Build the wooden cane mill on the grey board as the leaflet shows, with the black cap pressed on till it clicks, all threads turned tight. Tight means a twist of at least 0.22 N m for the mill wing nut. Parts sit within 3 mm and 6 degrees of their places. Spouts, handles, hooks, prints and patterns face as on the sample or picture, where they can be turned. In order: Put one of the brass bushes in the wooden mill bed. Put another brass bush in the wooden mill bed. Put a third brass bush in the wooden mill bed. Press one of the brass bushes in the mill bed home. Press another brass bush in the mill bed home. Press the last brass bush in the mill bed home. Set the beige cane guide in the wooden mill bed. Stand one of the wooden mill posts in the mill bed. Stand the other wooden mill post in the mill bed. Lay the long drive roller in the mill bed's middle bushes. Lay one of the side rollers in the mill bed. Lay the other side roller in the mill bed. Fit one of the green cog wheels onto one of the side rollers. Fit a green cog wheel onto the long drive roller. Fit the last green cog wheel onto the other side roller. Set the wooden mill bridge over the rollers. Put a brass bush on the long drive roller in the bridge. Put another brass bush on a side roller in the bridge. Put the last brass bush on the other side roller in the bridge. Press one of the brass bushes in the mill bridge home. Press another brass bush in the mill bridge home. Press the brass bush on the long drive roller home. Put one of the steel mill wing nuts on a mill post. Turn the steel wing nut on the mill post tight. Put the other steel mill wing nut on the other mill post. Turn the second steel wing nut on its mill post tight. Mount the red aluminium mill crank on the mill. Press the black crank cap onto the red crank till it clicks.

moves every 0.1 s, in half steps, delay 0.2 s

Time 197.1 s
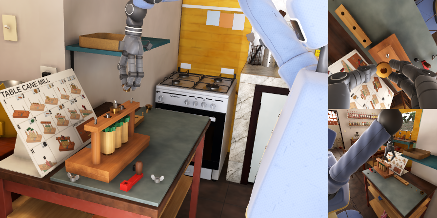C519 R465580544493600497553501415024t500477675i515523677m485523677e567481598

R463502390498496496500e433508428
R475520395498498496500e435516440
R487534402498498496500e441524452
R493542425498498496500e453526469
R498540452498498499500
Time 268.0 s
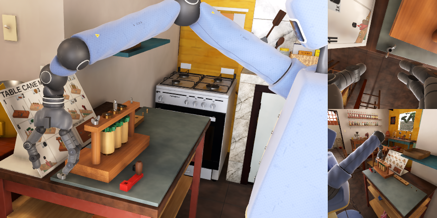C519 R420628473499599486600499491074t500451676i515548678m485547678e515511543

R508500506503514497500t500510489i500488484m500488482
R511502512507526495500t500512484i500487483m500488483
R515504517509540495500t500511488i500489488m500490489
R516504521511548493500i500490495m500490496
R515506523512548494500i500492499m500492499e495508491
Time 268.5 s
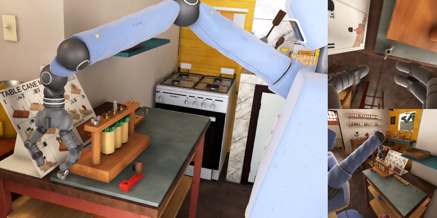C519 R421629474500599488598498481051t500461665i515536665m485535664e515511543

R515510520512546494500t500502500e494510488
R511514514508534496500t500504500
R507516511507522498500t500496502i500498499
R505510507504512498500t500504498i500494498m500494498
Rt500502499i500499500m500499500
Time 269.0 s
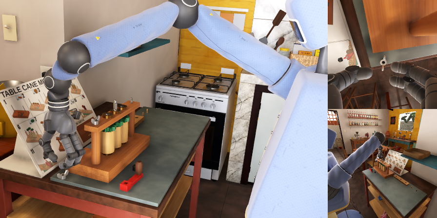C519 R425632480501600497582497443033t500470659i515525660m485526660e514513543

R503498500t500508497i500497499m500497499
Rt500502501i500503501m500503501
R503502500
R503520500502496501500m500502501
R504540498502494501500
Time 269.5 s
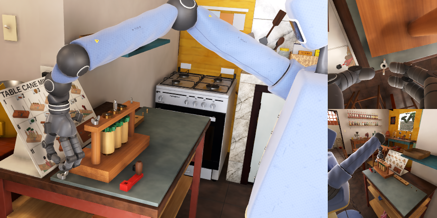C519 R425633481502600499579498438026t500474657i515522659m485523659e513515543

R504544498
R503538500
R503520500
hold
hold
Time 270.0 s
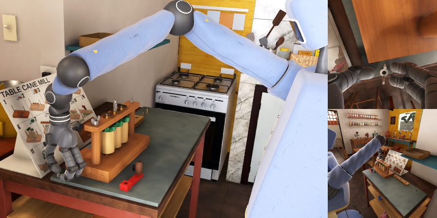C519 R425643481502600500580498440029t500473659i515525660m485525660e511520543

hold
Rt500505500i500496500m500496500
Rt500506500i500495500m500495500
Ri500495500m500495500
Rt500503500i500495500m500495500
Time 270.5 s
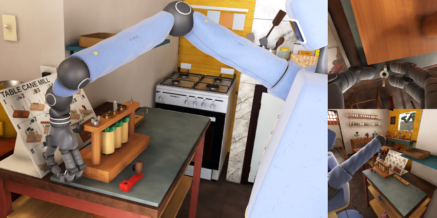C519 R425643481502600500580499440025t500475659i515523660m485523660e511520544

Rt500502500i500495500m500495500
Rt500503500i500495500m500495500
Rt500503500i500495500m500495500
Rt500504500i500495500m500495500
Rt500504500i500495500m500495500
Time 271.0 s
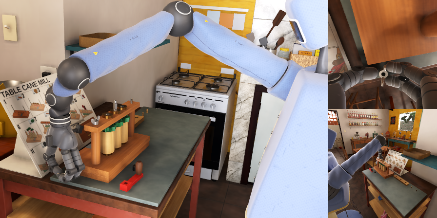C519 R425643481502600500580499440013t500480658i515516660m485516660e511520544

Rt500499500i500498500m500500499
Rt500501499i500499499m500498499
Rt500504497i500498498m500497497
R501496498t500506497i500497498m500495498
R501480498
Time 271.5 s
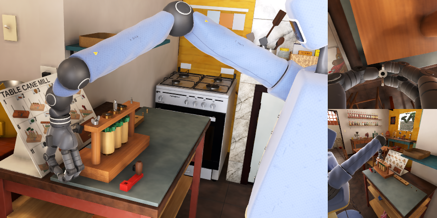C519 R426643481502600500580498440008t500481658i515512660m485513660e511520544

R500464500t500505498i500496498m500494498
R502470501t500505498
R503488500t500503499i500497499m500496498
hold
R501498498
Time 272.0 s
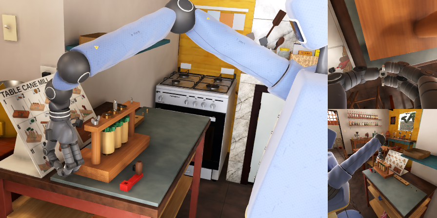C519 R425638481502600500580499440006t500483658i515511659m485512660e512517543

hold
Re492516507
Re487530516
Re484540520
Re484542520
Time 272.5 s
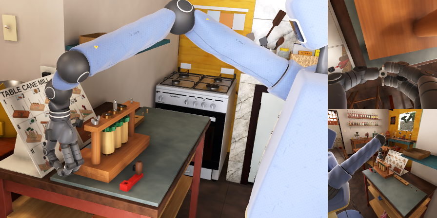C519 R425638481502600500580498440007t500483658i515511660m485512660e511518544

Re483544517
R499492502501498498500e488534508
R491466508503492497500e503484474
R479438519504486495500e518440445
R472416534504478495500
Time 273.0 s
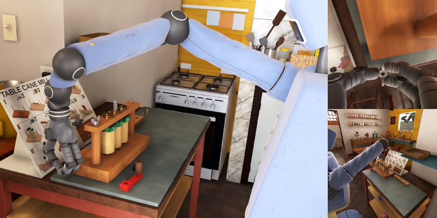C519 R425637482502600499581498442007t500483658i515511660m485512660e508528549

R471412551502470494500e511468460
R483420566499462492500t500504498m500495498e512478482
R498428576498456493500t500505498e518466499
R520430583497450495500i500496498m500494497e531452525
R542436585495444496500
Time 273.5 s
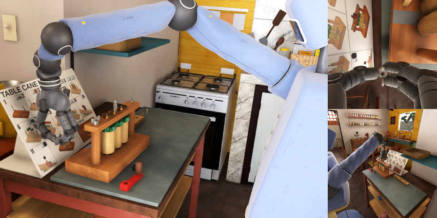C519 R418616495508600502594493466007t500483658i515511660m485512660e513515539

R557442585494442498500t500506497
R566446581494440498500
R574450577494442498500
R579456571496446499500
R584458568496448502500
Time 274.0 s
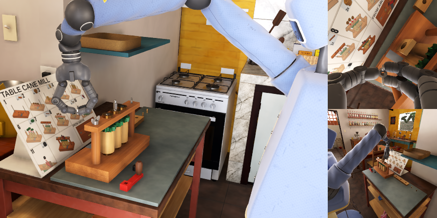C519 R431601518509600501597491520006t500483658i515511660m485512660e527497555

R589462564496450502500
R595468561497450503500
R596472557497452503500
R596476557499454502500
R589484552499458502500e587468552
